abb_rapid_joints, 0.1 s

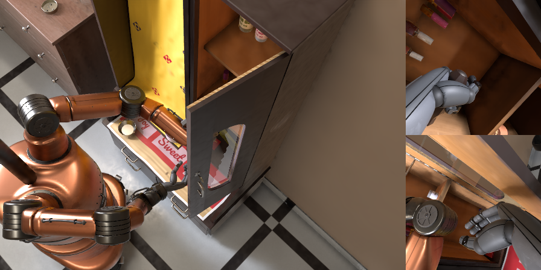R joints 0 59 4 121 148 63 -84, 512 58 914, 28 96 8, 86 -21 -46, 13, tips 12 27 104, 18 52 105, 3 52 105, -11 53 103. L joints 31 100 78 68 -62 -91 91, 645 225 1116, 12 14 98, -64 -75 19, 0, tips 29 -61 82, 18 -35 61, 4 -34 61, -5 -27 54. Torso joints 89. Camera 537 -463 2425, 3 39 -92, 100 -1 3
T_ROB_R: MoveAbsJ [0.0,58.6,4.3,120.6,148.3,62.8,-84.4], vmax, fine, tool0;
T_ROB_R: g_MoveTo 12.8;
T_ROB_R: Set_thumb [12.3,26.8,104.3];
T_ROB_R: Set_index [17.7,52.2,105.3];
T_ROB_R: Set_middle [3.4,52.3,105.5];
T_ROB_R: Set_ring [-10.5,53.0,102.5];
T_ROB_L: MoveAbsJ [31.4,99.6,77.7,68.5,-62.5,-91.5,91.0], vmax, fine, tool0;
T_ROB_L: g_MoveTo 0.0;
T_ROB_L: Set_thumb [29.4,-60.7,82.3];
T_ROB_L: Set_index [18.2,-35.4,60.6];
T_ROB_L: Set_middle [3.8,-34.3,61.1];
T_ROB_L: Set_ring [-5.4,-26.6,53.8];
Set_torso [89.4];

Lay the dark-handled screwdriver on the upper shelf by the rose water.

T_ROB_R: MoveAbsJ [0.1,58.6,4.2,120.5,148.2,62.8,-84.2], vmax, fine, tool0;
T_ROB_R: Set_thumb [12.2,26.5,104.6];
T_ROB_R: Set_index [17.6,51.8,105.5];
T_ROB_R: Set_ring [-10.5,53.0,102.6];
T_ROB_L: MoveAbsJ [30.6,99.7,77.4,66.9,-63.5,-91.5,92.4], vmax, fine, tool0;
T_ROB_L: Set_thumb [26.4,-70.0,72.9];
T_ROB_L: Set_index [18.9,-32.6,50.9];
T_ROB_L: Set_middle [3.0,-35.1,55.1];
T_ROB_L: Set_ring [-5.4,-27.6,49.8];
